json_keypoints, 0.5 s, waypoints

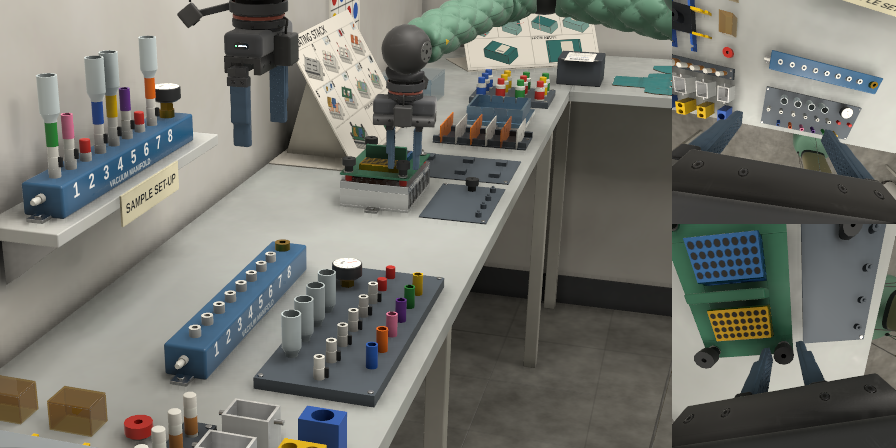R 681 -112 91, 0 0 -100, -99 -16 0, 34. L 693 556 328, 0 0 -100, 0 -100 0, 110. Base. Camera 195 1803 678, 29 -90 -34, -95 -31 0
{"right": {"points": [680.3, -112.1, 211.3, 707.3, -108.2, 91.3, 653.9, -116.6, 91.2]}, "left": {"points": [692.8, 556.2, 447.6, 692.7, 491.0, 327.8, 692.7, 621.0, 327.5]}, "base": [0.0, 0.0, 0.000]}

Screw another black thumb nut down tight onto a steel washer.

{"right": {"points": [681.5, -112.3, 212.9, 690.2, -86.5, 93.0, 672.7, -137.6, 92.8]}, "left": {"points": [692.8, 556.1, 448.6, 692.8, 491.1, 328.6, 692.8, 621.1, 328.5]}}
